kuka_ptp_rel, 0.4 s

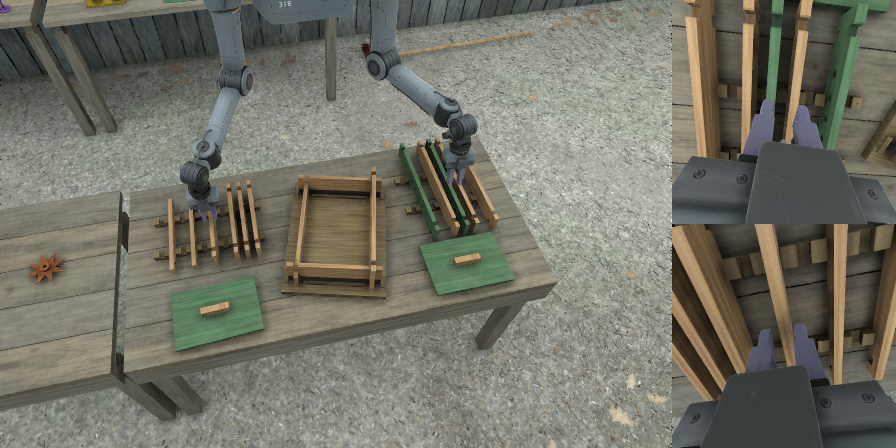R joints 0 -1 28 82 7 -81 -35, 376 -425 99, 0 0 -100, 0 -100 0, 24. L joints 4 -4 33 87 -14 -76 -24, 452 414 151, 25 -2 -97, -8 -100 0, 24. Torso joints 610. Base. Camera 1382 -213 1390, -56 13 -82, 22 98 0

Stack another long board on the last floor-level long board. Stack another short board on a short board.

L: PTP_REL {A1 2.03, A2 -0.46, A3 18.75, A4 -2.82, A5 -10.22, A6 4.00, A7 -5.92}
